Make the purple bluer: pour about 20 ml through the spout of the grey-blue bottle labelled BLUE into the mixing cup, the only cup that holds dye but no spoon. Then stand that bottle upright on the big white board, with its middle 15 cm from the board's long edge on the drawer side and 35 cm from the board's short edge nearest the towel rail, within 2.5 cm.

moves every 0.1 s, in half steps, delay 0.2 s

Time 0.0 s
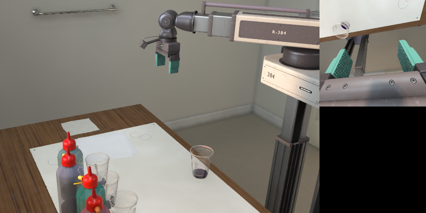C524 R513619619500600500452500587094e536570612

hold
B500503500
B500512500
B500524500
B500536499
B500547499
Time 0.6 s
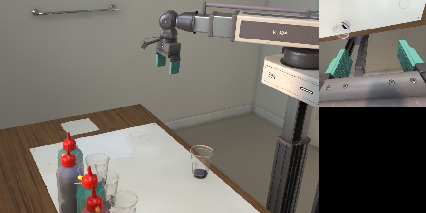C524 R514619615500600500452500588094e539570607

B500555499
B500561500
B500564500
B500566499
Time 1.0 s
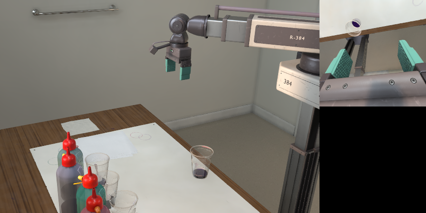C524 R526619596500600500452500588094e550570588

B501565499
B500562499
B499556499
B500549499
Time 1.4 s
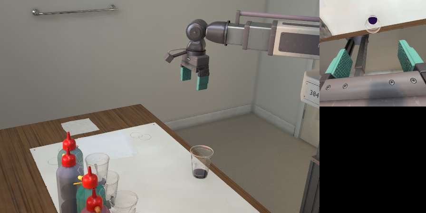C524 R539619571500600500452500588094e563570564

B501539500
B500529500
B499517500
hold
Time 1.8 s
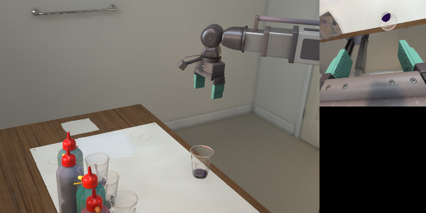C524 R548619555500600500452500588094e572570548

hold
hold
hold
hold
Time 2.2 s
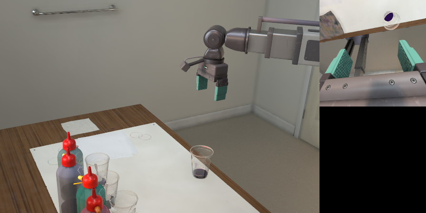C524 R548619555500600500452500588094e572570547

hold
hold
hold
hold
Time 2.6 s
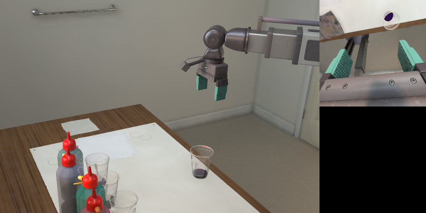C524 R548619555500600500452500588094e573570547

R492500498500506502500
R480500496499512506500
R463500490495524513500
R451498483494536519500
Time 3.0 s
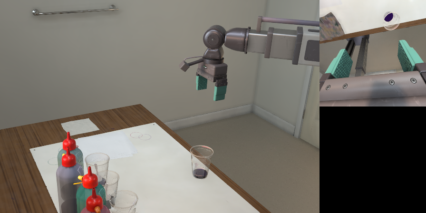C524 R547619554498600500456500590094e572570547

R437496478489546522500
R429494476487552524500
R426492475482556525500
R426488475480556524500
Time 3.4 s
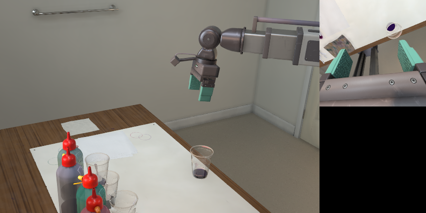C524 R535618550483598496485502599094e567570545

R428486474476554523500
R430484472474552523500
R432482473471552522500
R434480473469552520500
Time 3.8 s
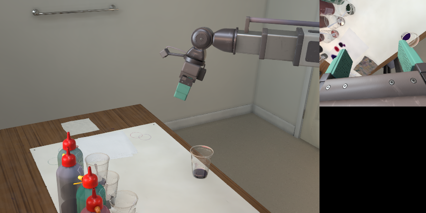C524 R520615545465593491522518596094e561570543

R436478474467550519500
R436476474465548519500
R438476474464548517500
R438474474462548516500
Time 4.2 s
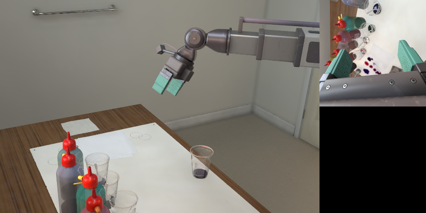C524 R506611539449585486550543576094e556570541

R442472475460546516500
R444470475458544515500
R446470478456542515500
R447470478454542514500
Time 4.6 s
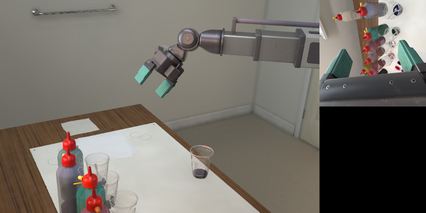C524 R494606534435574483564565540094e550570538

R449468479454540514500
R449468479452538512500
R451468479450536512500
R453468481450536512500
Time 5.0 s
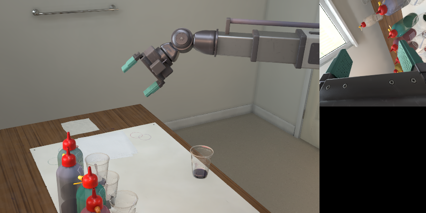C524 R483600530423562481563578497094e545570535

R455466482448534511500
R457466482448532511500
R459468483446530511500
R460466485446530511500
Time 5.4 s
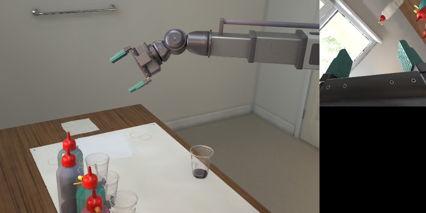C524 R474594526415548481551573455094e540570532

R462466486444528510500
R464468486444526510500
R464468486443526510500
R466468488444524510500
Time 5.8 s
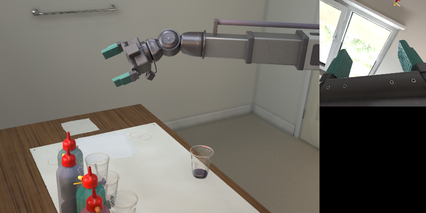C524 R466587523408535483534551421094e536570529

R470470489447522509500
R474472490451518510500
R479478493459514507500
R484484497468512505500
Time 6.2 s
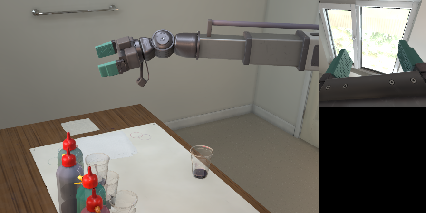C524 R459581521404523486518517403094e531570526

R490488498478508505500
R495492497487504503500
hold
hold
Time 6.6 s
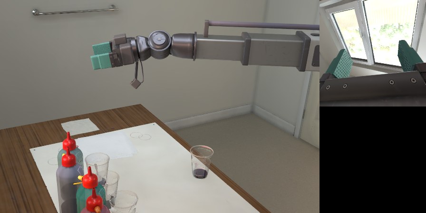C524 R457579520402518489511501401094e530570524

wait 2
R500506500e500506500
R500514500e500514500
R500522500e500522500
R500528500e500528500
